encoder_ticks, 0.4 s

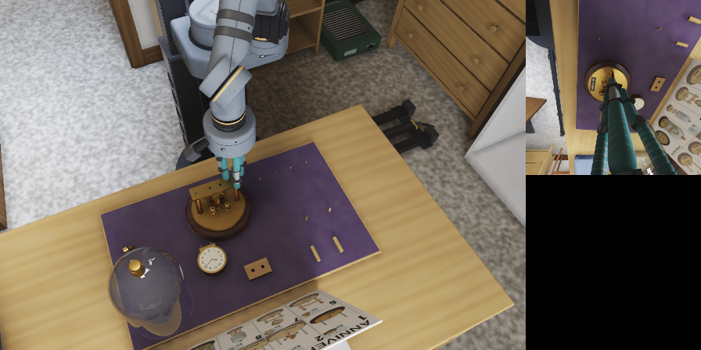R joints -33 68 25 97 -19 68 163, 493 -127 144, 0 0 -100, 60 80 0, 24. Torso joints 730. Base. Camera 1005 -293 975, -49 23 -84, 41 91 0
1674,2823,2329,3155,1836,2822,3899,24,730,0,0,2048

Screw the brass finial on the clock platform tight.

1682,2814,2325,3161,1837,2819,3828,26,730,0,0,2048
